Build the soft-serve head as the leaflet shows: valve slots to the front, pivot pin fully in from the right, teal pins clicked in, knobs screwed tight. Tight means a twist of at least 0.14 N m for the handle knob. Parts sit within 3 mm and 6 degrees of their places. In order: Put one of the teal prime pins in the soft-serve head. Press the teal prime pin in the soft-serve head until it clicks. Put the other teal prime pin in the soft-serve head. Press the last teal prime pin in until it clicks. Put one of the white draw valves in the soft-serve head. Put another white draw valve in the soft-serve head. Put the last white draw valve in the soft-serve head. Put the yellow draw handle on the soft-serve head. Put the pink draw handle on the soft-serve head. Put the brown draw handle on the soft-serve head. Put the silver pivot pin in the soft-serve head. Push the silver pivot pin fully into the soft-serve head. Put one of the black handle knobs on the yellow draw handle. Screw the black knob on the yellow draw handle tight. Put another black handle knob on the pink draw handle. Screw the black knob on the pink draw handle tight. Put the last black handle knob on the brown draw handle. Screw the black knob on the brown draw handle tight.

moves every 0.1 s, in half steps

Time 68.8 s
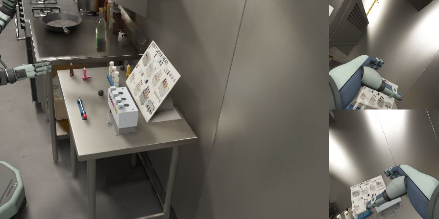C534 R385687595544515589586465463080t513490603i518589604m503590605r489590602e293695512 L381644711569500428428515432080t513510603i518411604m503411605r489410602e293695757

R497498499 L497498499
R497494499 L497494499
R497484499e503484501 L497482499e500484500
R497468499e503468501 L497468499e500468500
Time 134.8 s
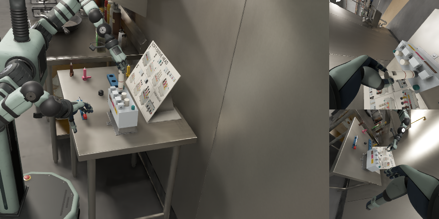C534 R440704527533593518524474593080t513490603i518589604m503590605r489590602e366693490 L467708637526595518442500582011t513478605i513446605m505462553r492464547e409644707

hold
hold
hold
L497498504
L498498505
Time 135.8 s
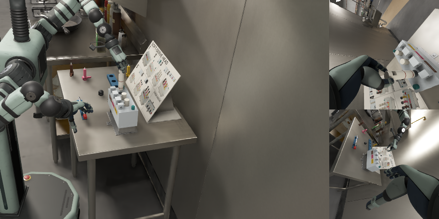C534 R440704527533593518524474593080t513490603i518589604m503590605r489590602e366693490 L467708638526595518442500582011t513478605i513446605m505462553r492464547e409644707

L497518499500502500500
L499526498
L498526501500502500500
L496530502e515522503
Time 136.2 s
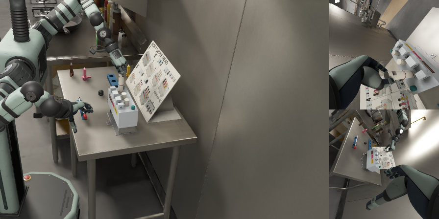C534 R440704527533593518524474593080t513490603i518589604m503590605r489590602e366693490 L467713637526595518443500582011t513478605i513446605m505462553r492464547e410646707

L496538502
L498548501
L498556501
L496558502
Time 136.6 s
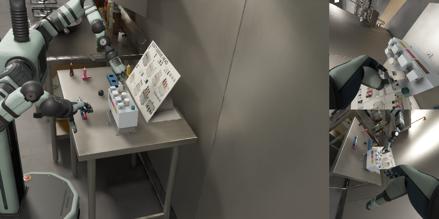C534 R440704527533593518524474593080t513490603i518589604m503590605r489590602e366693490 L467724637526595518443500582011t513478605i513446605m505462553r492464547e414651707

L496554502
L496544502t500483495i503518494
L496530502
L498516501
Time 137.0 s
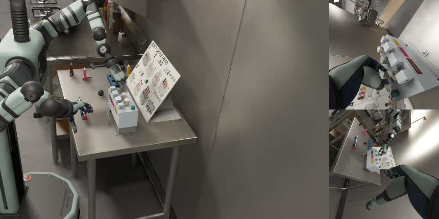C534 R440704527533593518524474593080t513490603i518589604m503590605r489590602e366693490 L467733637526595518443500582011t512478604i513446605m505462553r492464547e418656707

hold
hold
hold
L497502504
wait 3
Lt501491498i502509497
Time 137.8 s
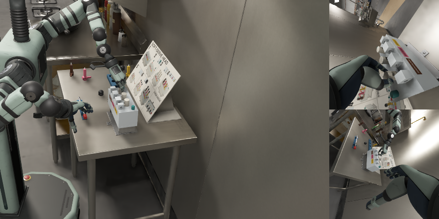C534 R440704527533593518524474593080t513490603i518589604m503590605r489590602e366693490 L467733637526595518443500582011t511478604i513446605m505462553r492464547e418656707

Lt499500500i500501500
Lt500501500i500499500
hold
Lt501500500i500499500
L498498501t500501500i500499500
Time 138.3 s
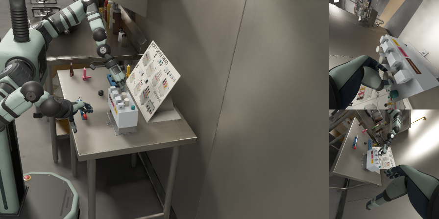C534 R440704527533593518524474593080t513490603i518589604m503590605r489590602e366693490 L467733637526595518443500582014t511480605i512444606m505462553r492464547e418656707

L498492501t500505500i500495500
L499484503t501509500i500491500m500499503r500501504
L497464504i500491500m500500505r500502505
L497446511498502501500t501504500r500502506
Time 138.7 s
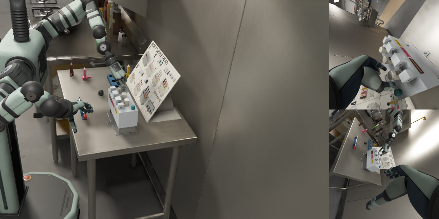C534 R440704527533593518524474593080t513490603i518589604m503590605r489590602e366693490 L467728637526595518444500583026t512487605i512435606m505462556r492466551e417654707

L498456547497504499500t501501500m500500505r500501505e464498547
L501480589499504498500m500501504e451520577
L501496614500506500500m500501504r500500502e442532585
L501498618500506500500e436536579
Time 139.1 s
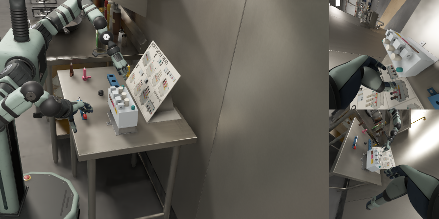C534 R440704527533593518524474593080t513490603i518589604m503590605r489590602e366693490 L468724653527595517446501584026t512488605i512434606m505463561r492467555e406657721

L502498615500506500500r500500501e435538568
L502498611502506499500e436538558
L502500611502506499500
L501500614500504500500
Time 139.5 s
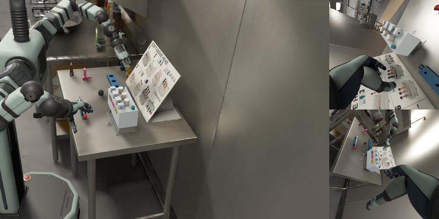C534 R440704527533593518524474593080t513490603i518589604m503590605r489590602e366693490 L468724680528595515451501587026t512487605i512434606m505463562r492467555e392665734

L502500615500504500500
L501504614500506500500
L502518611502506499500
L501530606502506499500
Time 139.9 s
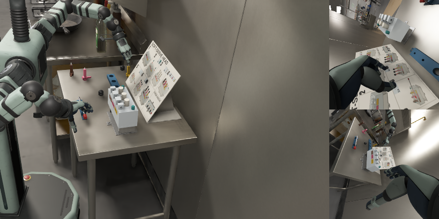C534 R440704527533593518524474593080t513490603i518589604m503590605r489590602e367693490 L469727704529595514454501589026t512487605i512434606m505463562r492467555e382671740

L501542602502506499500
L500550600502504499500
L501554598500504500500
L501554598500506500500
